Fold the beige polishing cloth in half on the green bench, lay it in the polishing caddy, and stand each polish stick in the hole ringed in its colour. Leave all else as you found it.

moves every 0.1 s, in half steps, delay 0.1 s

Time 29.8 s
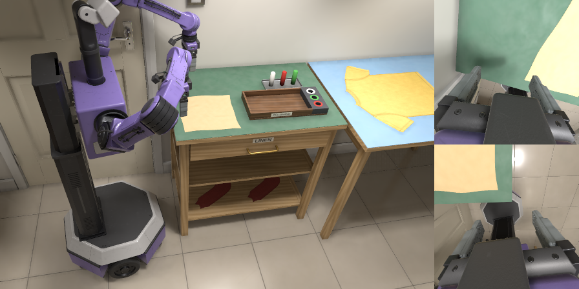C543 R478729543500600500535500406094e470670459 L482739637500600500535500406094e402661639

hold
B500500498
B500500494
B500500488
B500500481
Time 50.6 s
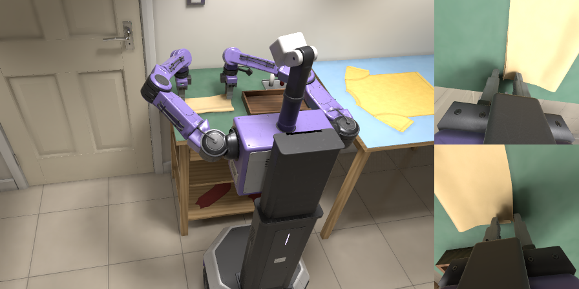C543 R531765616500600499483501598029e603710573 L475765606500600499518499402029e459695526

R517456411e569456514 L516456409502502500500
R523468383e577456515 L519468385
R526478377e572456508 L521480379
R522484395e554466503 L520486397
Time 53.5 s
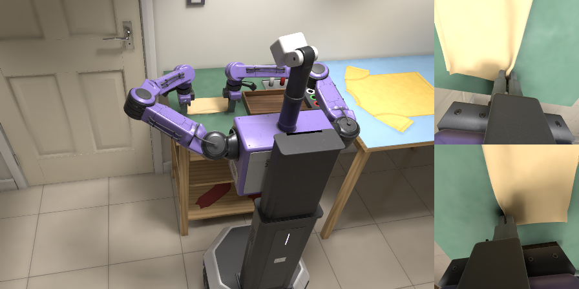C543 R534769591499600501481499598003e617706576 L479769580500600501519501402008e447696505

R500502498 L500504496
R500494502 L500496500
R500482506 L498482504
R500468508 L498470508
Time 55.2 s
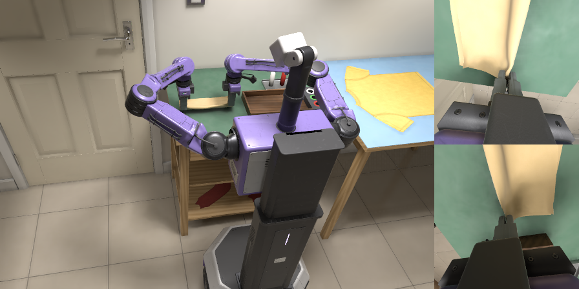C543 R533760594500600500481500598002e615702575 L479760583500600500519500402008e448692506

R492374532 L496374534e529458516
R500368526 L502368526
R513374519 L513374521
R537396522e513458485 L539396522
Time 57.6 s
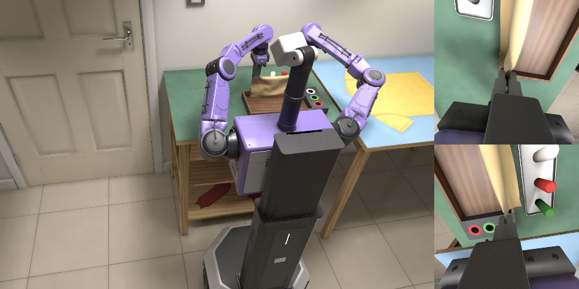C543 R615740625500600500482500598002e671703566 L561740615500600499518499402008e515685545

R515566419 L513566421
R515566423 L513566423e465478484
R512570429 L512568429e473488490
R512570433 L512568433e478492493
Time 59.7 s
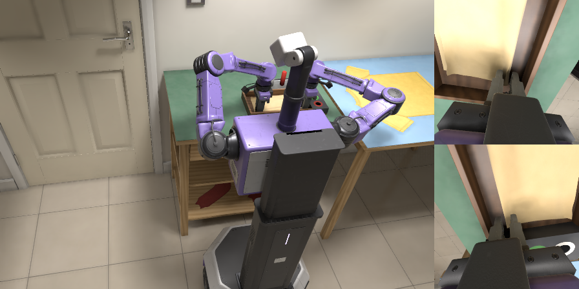C543 R620765597500600500482500598016e690714550 L566766588500600500518500402016e505678540

R490418525e481476521 L487416485
R481422551500500500506 L471406478500500500533
R469440586500500500500 L448410467e443460448
R459458612500500500506 L429418456500500500526e428462439
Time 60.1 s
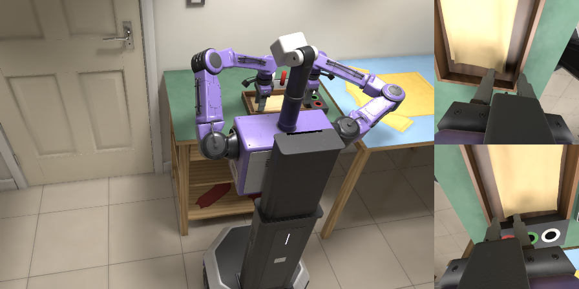C543 R619754600500600500482500598026e687711553 L564754585500600500518500402057e502672536

R454470627 L417428449e418468433
R452476633500500500506 L413436447498500500510e420472431
R452478635502500500500 L429450454e436480440
R454480635502500500506 L446462465498500502500e453488455
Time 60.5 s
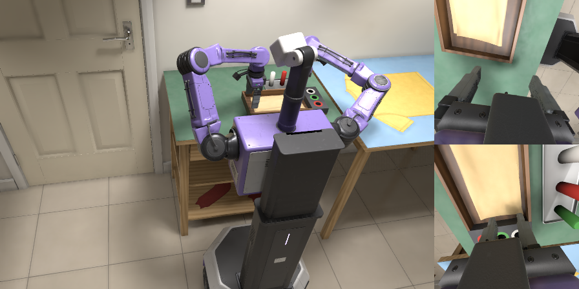C543 R613747619500600499482501598038e674707564 L552742578501600501518501402094e490666525

R454482631 L469478480
R456482626 L485490491
R466486600
R473490575
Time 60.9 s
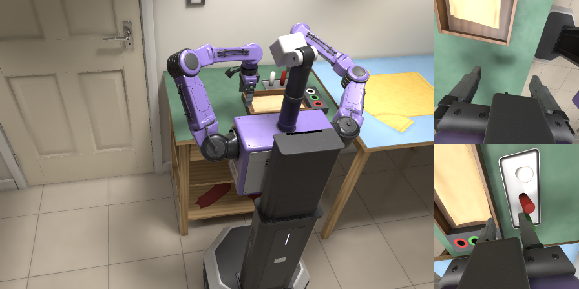C543 R605744640500600498482502598044e654705574 L546737574500600500518500402094e484665519

R485496543
hold
R500500508
hold
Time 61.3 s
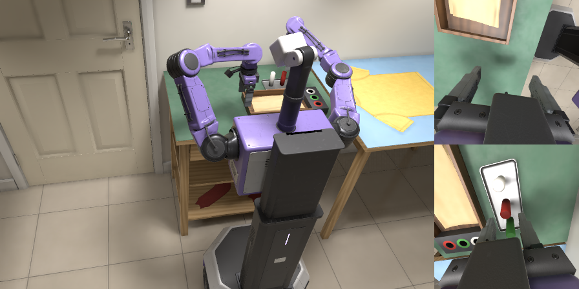C543 R602743650500600499482501598044e640705577 L545737573500600500518500402094e484665519

hold
hold
R498510498
R496524496
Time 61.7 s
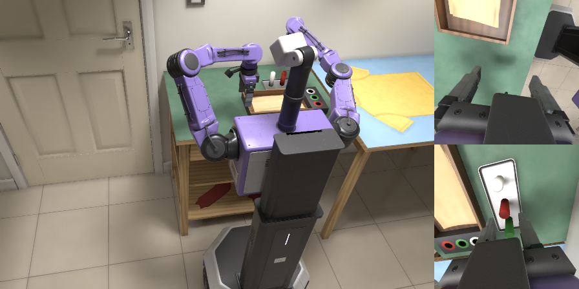C543 R602743650500600500482500598044e640705577 L545737573500600500518500402094e484665519

R496544496e518526501
R496556496
R496554496
R498542498
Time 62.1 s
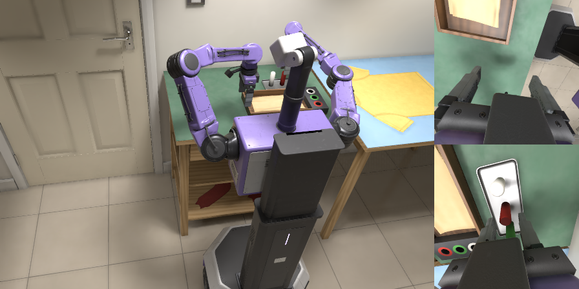C543 R601749649500600500482500598044e642707578 L545737573500600500518500402094e484665519

R500526498
hold
hold
R498500500500500500460
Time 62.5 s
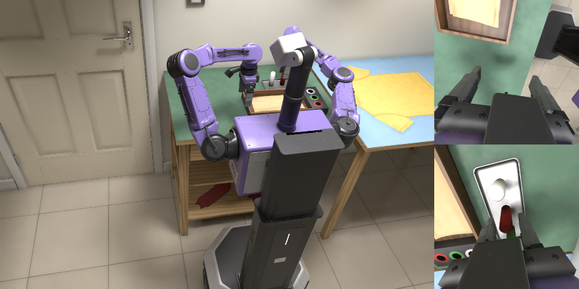C543 R601754649500600500482500598044e644710578 L545737573500600500518500402094e484665519

R500500500500500500460
R500500500500500500473
hold
R500496500
R500486500
R500468498
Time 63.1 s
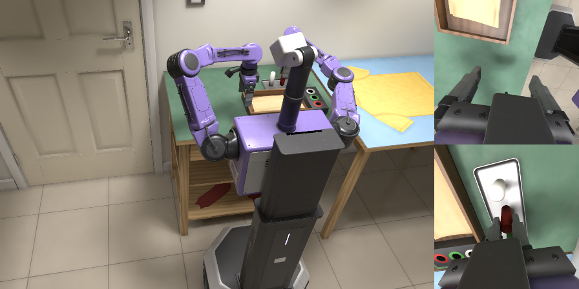C543 R601754649500600500482500598023e644710578 L545737573500600500518500402094e484665519

R502444494
R509426485
R526430466e545472483
R546446443e582480477
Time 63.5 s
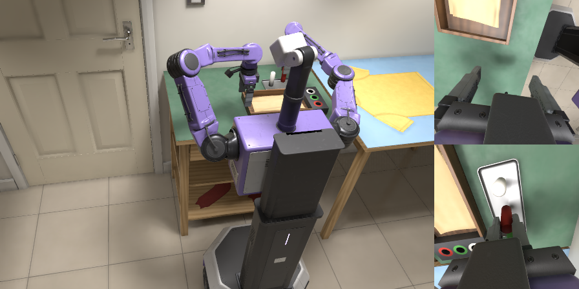C543 R602747648500600500482500598023e644706577 L545737574500600500518500402094e484665519

R563470422e612490465
R574486408e625496452
R578494399e626502442
R579498395e618506435
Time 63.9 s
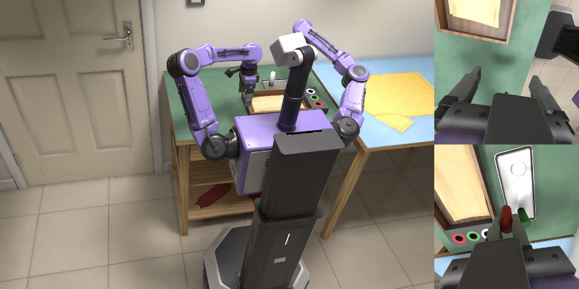C543 R610740638500600501482499598023e659704572 L545737574500600500518500402094e484665520

R579500395e611510429
R581500395e601510424
R581500395e595514418
R578500397e587520415
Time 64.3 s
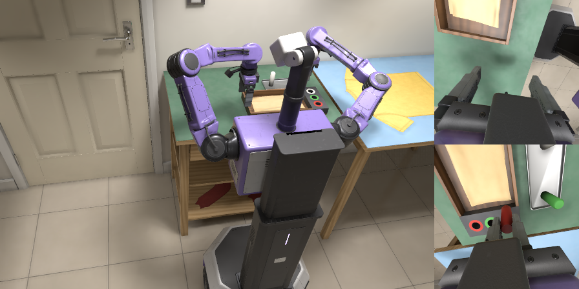C543 R622740621500600501482499598023e678705561 L545737574500600500518500402094e484665520

R574504402e575526418
R563508416
R546510439
R528512462
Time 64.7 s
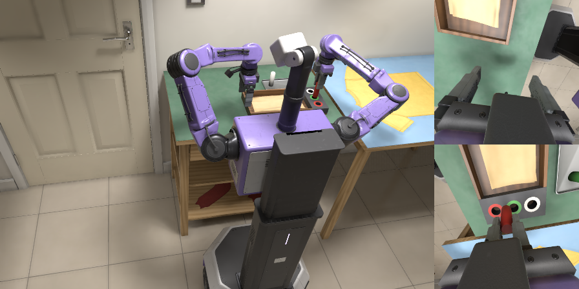C543 R634740606500600501482499598023e691709548 L546737573500600500518500402094e484665520

R515508481
hold
R502502496
hold
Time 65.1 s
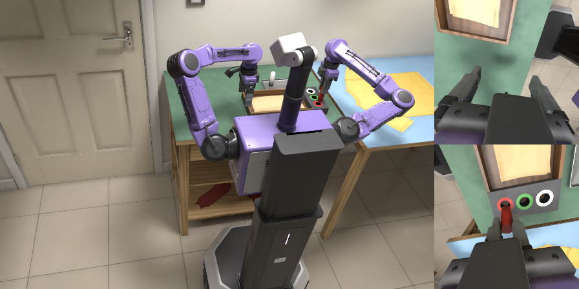C543 R638742601500600500482500598023e694711543 L545737574500600500518500402094e484665519

hold
hold
R496502500
R494506500
R492512500
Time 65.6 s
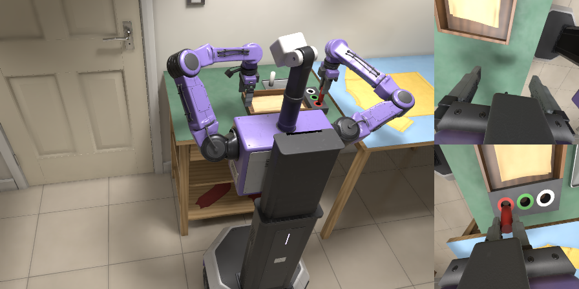C543 R638742601500600500482500598023e694711543 L545737573500600500518500402094e484665519

R490518497
R494526498
R496532500
R498538500
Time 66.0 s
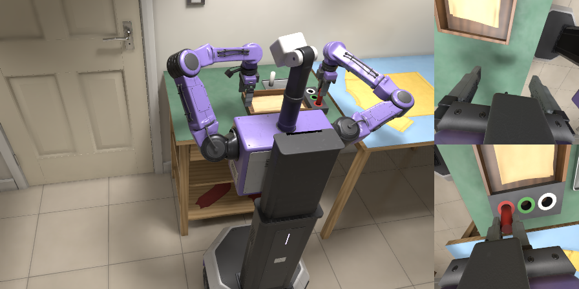C543 R637745600500600500482500598023e694711543 L545737573500600500518500402094e484665519

R500542500
R500538500
R500528500
R500516500
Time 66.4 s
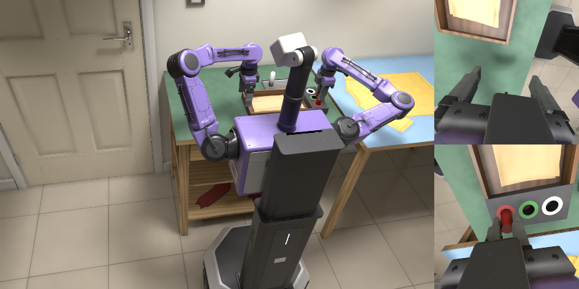C543 R637751600500600500482500598023e695713543 L545737573500600500518500402094e484665519

hold
hold
hold
R500500500500500500511
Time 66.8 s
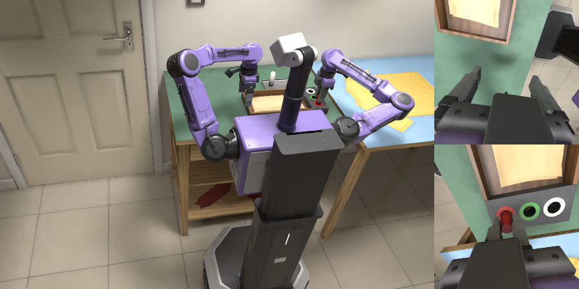C543 R637753600500600500482500598023e695714542 L545737573500600500518500402094e484665519

R500496500
R500482500
R498466504
R491450519
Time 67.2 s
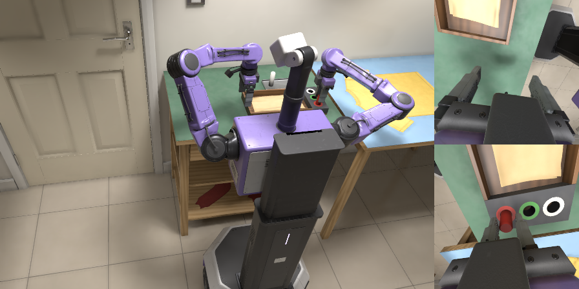C543 R637752600500600499482500598034e695713542 L545737574500600500518500402094e484665519

R483442541500500500504
R471452574
R460470602e435474578
R452488623e418480589
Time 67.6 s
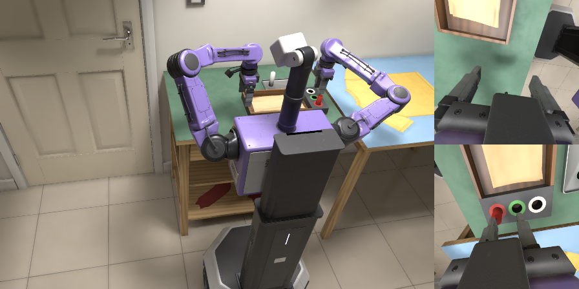C543 R634743608500600499482501598038e691709547 L546737573500600500518500402094e484665519

R448498635502500500505e406488592
R445502639e394490590
R445502641e383494583
R446504637e369498578
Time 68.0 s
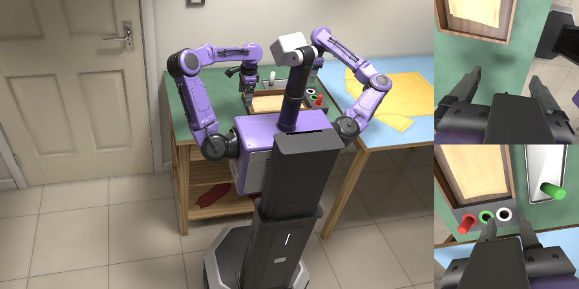C543 R626742629500600499482501598043e677706562 L545737574500600500518500402094e484665520

R450504629502500500503e358500569
R458504606e369502550
R469504576e392504535
R483502543
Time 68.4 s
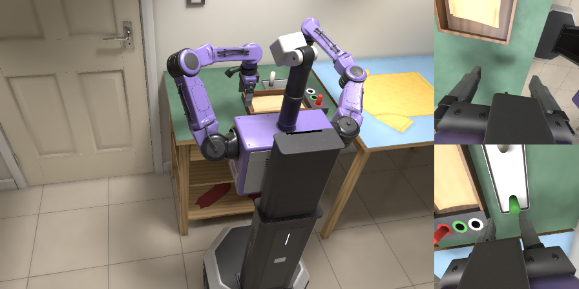C543 R618743649500600498482502598046e654705574 L545737574500600500518500402094e484665520

R493500522
hold
hold
hold
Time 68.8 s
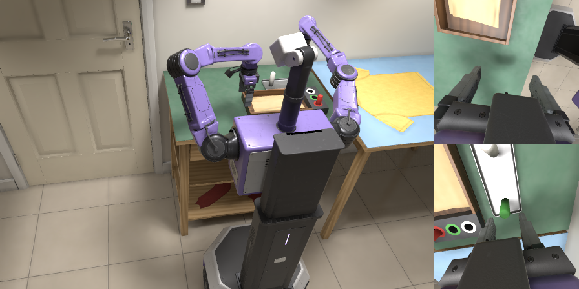C543 R617743653500600499482501598046e646706577 L546737573500600500518500402094e484665520

hold
R498512498
R496524496
R494544494
R494556494
